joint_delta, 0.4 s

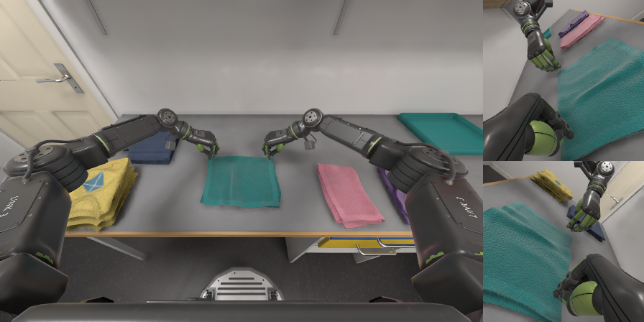R joints 76 35 -86 67 120 -57 -65, 566 -119 855, 2 12 -99, 14 98 12, 0, tips 13 50 121, 21 48 125, 3 49 126, -13 47 122, -27 49 109. L joints 78 36 -90 68 123 -55 -66, 565 127 857, 3 -12 -99, -15 98 -12, 0, tips 13 -53 119, 21 -44 123, 2 -51 125, -12 -47 122, -28 -49 109. Torso joints 389. Base. Head 0 49. Camera 102 0 1355, 66 0 -75, 0 -100 0

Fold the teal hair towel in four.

R511501502507496492514501t502494502i501502501m501500500r500504500l500504500 L511503502508496491514500t503488493i500507497m502507497r500496500l500497500 E500500
